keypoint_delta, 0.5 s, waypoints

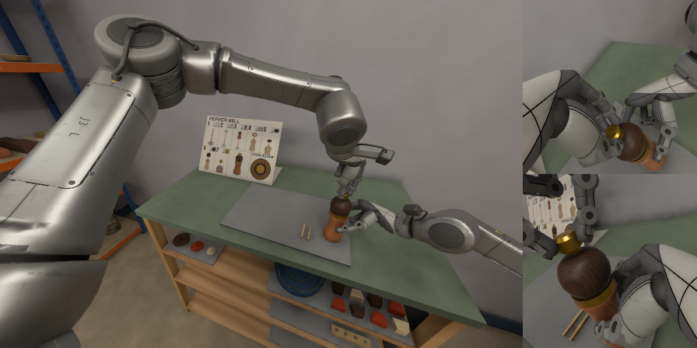R 231 390 385, -81 58 11, 13 -1 99, 37, tips 14 24 134, 26 77 135, 8 77 135, -11 46 60. L 225 280 385, -2 100 0, -71 -1 -71, 16, tips 16 -35 134, 25 -67 135, 7 -67 135, -11 -45 61. Base. Head 17 30. Camera 461, 0 50 87, 100 0 0

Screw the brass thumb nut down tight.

R500506500503500514499500485t503534489i498483495m499483494r500501500 L499498502490500510514500490t500501500i500499500m500499500r500500501 B500500500 E497500
